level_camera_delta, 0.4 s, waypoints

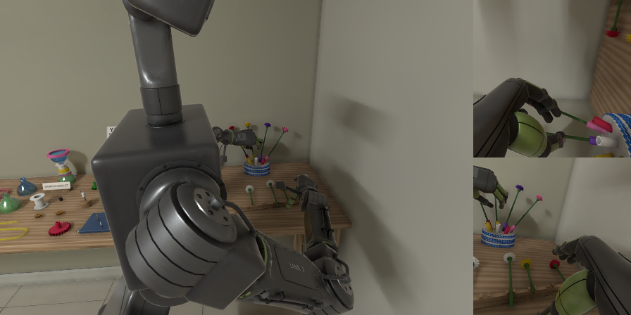R 185 521 829, -24 75 62, 42 -49 76, 96, tips 15 -12 123, 21 106 124, 4 106 125, -13 107 122, -28 104 102. L 64 464 1148, 38 61 70, -92 30 24, 20, tips 15 -30 124, 24 -64 125, 6 -64 125, -10 -40 66, -21 -39 59. Base. Camera 637, -2 41 91, 100 4 0

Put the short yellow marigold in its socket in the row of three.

R500500500 L558531432448502507501t500500500i500500500m500499500r500500500l500500500 B500500500
